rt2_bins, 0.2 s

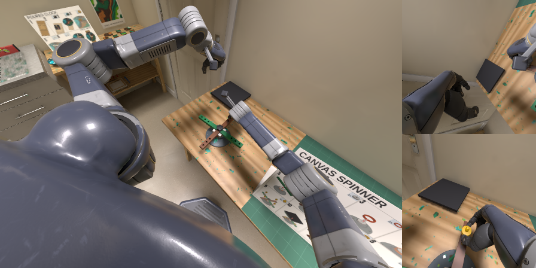R 595 172 103, 10 37 -92, 97 -26 0, 11, tips 16 29 124, 15 65 125, 7 45 63, -10 43 56, -22 42 51. L 581 319 330, 20 36 -91, -89 46 -1, 30, tips 15 -16 124, 15 -77 125, 6 -44 74, -10 -40 66, -21 -39 60. Base. Head 34 57. Camera 92 41 676, 44 30 -84, 56 -83 0

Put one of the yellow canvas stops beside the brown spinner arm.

0 129 128 128 128 128 128 255 128 128 128 128 128 128 128 128 128 128 128 128 128 128 128 128 128 128 128 128 128 176 128 128 128 128 128 128 128 128 128 128 128 128 128 128 128 128 128 128 128 128
